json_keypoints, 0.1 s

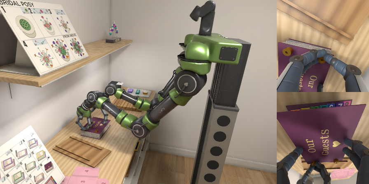R 634 -47 63, -3 41 -91, -100 2 4, 93, tips 0 -56 145, 12 56 146, -12 53 147. L 675 60 62, 1 0 -100, 99 12 1, 1, tips 0 10 144, 12 0 141, -12 -15 147. Base. Camera 155 1094 760, 17 -92 -36, -98 -20 6
{"right": {"points": [637.4, -95.4, 173.0, 690.4, -47.9, 61.0, 577.3, -45.2, 65.9], "thumb": [0.0, -55.8, 145.1], "index": [11.5, 55.5, 146.2], "middle": [-11.5, 53.5, 146.9]}, "left": {"points": [674.6, 59.9, 182.1, 685.6, 61.4, 62.1, 664.9, 58.9, 62.0], "thumb": [0.0, 10.2, 143.7], "index": [11.5, -0.3, 141.3], "middle": [-11.5, -15.2, 146.6]}, "base": [0.0, 0.0, 0.000]}

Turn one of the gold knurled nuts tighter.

{"right": {"points": [636.9, -94.7, 167.3, 688.0, -47.0, 55.1, 577.1, -44.5, 60.6], "thumb": [0.0, -54.7, 145.4], "index": [11.5, 53.0, 147.0], "middle": [-11.5, 53.9, 146.9]}, "left": {"points": [674.5, 57.8, 181.3, 686.3, 58.9, 61.2, 662.4, 56.2, 61.3], "thumb": [0.0, 12.2, 143.7], "index": [11.5, -3.3, 141.3], "middle": [-11.5, -17.2, 146.6]}, "base": [0.0, -0.1, 0.000]}
